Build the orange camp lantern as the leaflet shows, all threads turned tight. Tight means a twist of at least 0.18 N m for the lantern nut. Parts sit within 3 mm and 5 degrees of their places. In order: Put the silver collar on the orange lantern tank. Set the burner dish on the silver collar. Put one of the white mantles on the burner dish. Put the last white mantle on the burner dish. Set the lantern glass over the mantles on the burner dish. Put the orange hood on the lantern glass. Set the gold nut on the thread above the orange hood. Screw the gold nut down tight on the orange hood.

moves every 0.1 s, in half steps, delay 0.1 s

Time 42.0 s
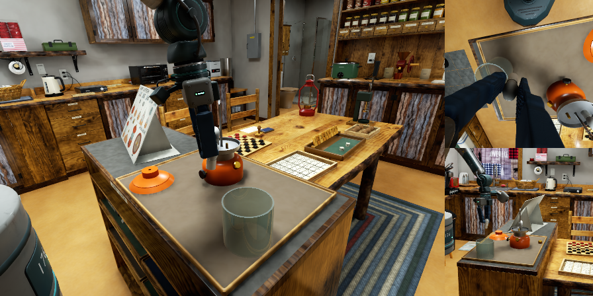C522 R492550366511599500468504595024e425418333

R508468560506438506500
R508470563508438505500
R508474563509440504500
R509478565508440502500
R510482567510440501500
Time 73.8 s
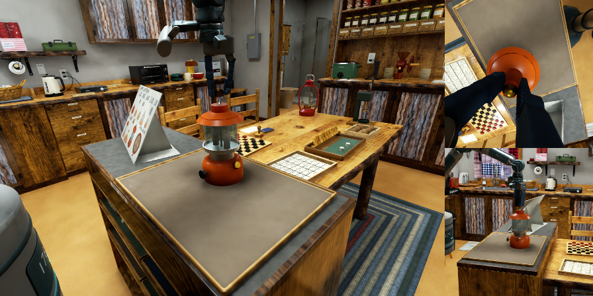C522 R495530419499600500400499497025e432431356

R499496498
hold
R499498498
hold
R497500499
R498500501
hold
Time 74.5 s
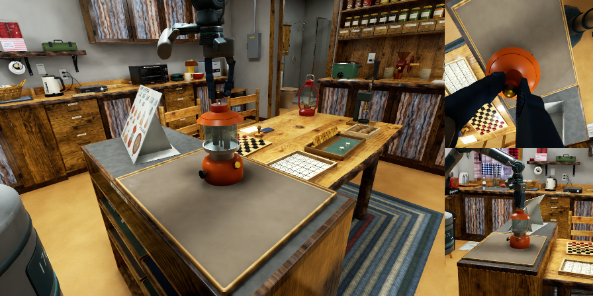C522 R495531419499600500400499497025e432431356

hold
hold
R498504497500498500500
R498510497
R498514497
R499512498
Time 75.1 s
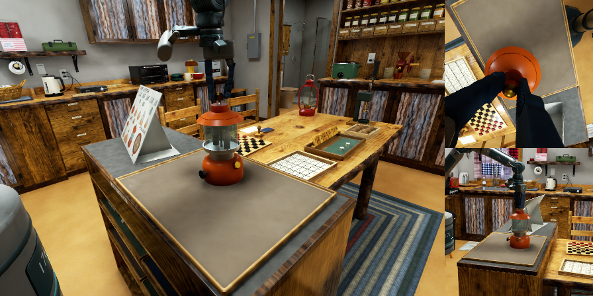C522 R495533420499600500400499496025e432431357

R499506498
hold
hold
R495500503502546499500
R493500511502592499500
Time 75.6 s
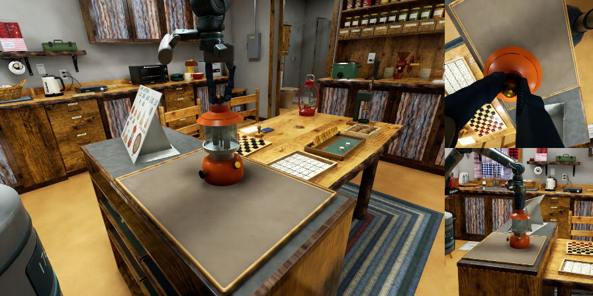C522 R495534420499600500400499496025e433432357

R494500513500610500500
R497500514499610498500
R501500513499610498500
R503500512502610499500
R506500510502610499500
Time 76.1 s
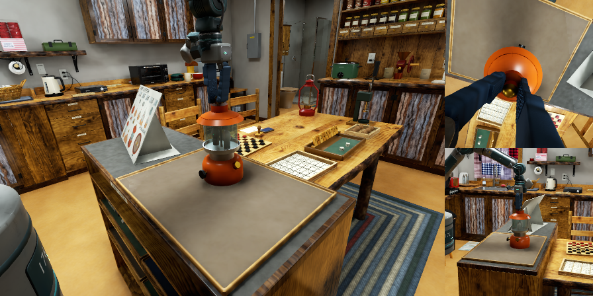C522 R495534423500600499440500580025e433433360

R508500509500610500500
R510500505499610498500
R511500503499610498500
R512500500499610498500
R512500497499610498500
